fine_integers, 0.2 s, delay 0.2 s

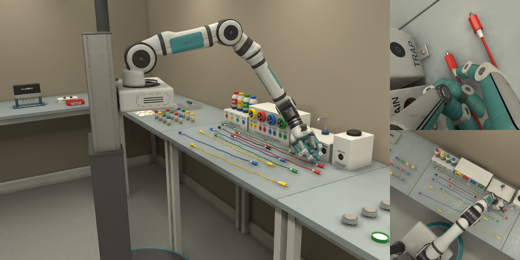R 721 -186 29, 22 -60 -77, -27 72 -64, 18, tips 0 30 94, 15 -5 147, -4 -8 129, 7 -11 111, -16 -5 146. Base. Camera -124 -1477 578, 25 93 -27, 96 -27 -3
72105,-18633,2858,-5026,28020,-10101,1824,0,2956,9366,1542,-473,14683,-373,-794,12948,651,-1128,11095,-1556,-486,14637,0,0,0

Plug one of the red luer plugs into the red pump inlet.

72514,-19684,1252,-4900,28030,-10216,2301,0,2733,9873,1587,-498,14685,-797,-1142,12266,1006,-1319,10359,-1572,-480,14635,11,-25,1
